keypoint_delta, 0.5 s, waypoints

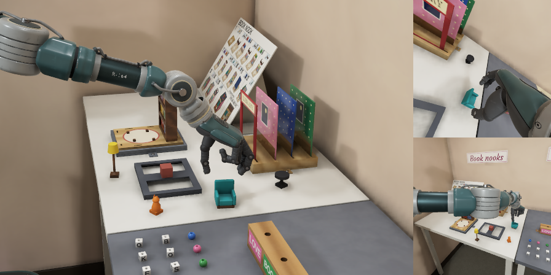R 46 569 1134, -1 100 0, 100 1 8, 61, tips 15 9 124, 24 85 125, 7 85 125, -10 40 66, -21 39 60. Base. Camera 1462, 0 40 92, 100 -1 0

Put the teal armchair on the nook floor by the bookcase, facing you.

R508509495498501495507499501t500500500i500500500m500500500r500500499l500500500 B500500500
